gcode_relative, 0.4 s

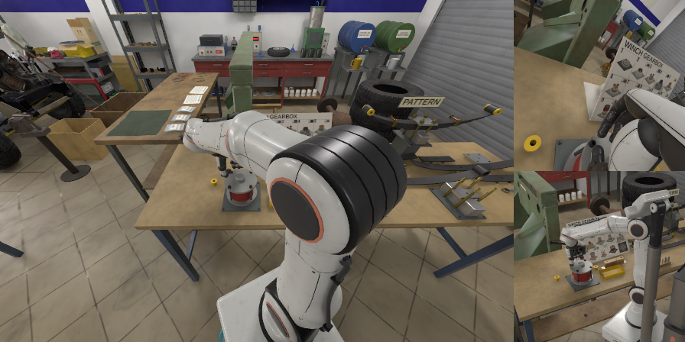R 565 -19 124, 0 0 -100, 55 -84 0, 5, tips 24 48 155, 25 86 157, 9 62 105, -14 57 94, -31 55 84. Base. Camera 16 122 650, 66 -31 -69, -42 -91 0

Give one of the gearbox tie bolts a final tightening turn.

G91 G1 X1.5 Y-1.1 Z-0.5 A0.0 B-0.2 C6.3 S4.8
